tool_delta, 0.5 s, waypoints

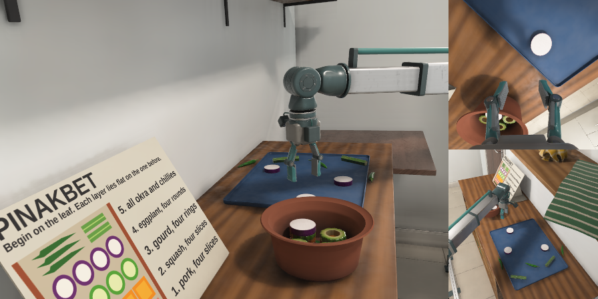R 175 331 929, 0 100 -1, 92 0 40, 59. Base. Camera 447, -2 26 96, 100 8 0

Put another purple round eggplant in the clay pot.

R564547552500500500500 B500500500
